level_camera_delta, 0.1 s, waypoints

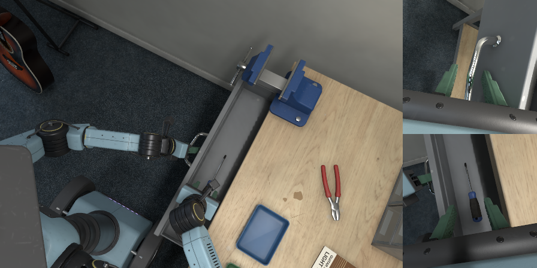R 13 1055 91, 24 88 41, 88 -1 -48, 51. L -34 1182 252, 60 79 12, 75 -51 -42, 44. Camera 1951, 0 97 25, 100 0 0

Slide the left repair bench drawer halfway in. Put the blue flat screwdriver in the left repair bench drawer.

R499480499500500500500 L496494500501500499501
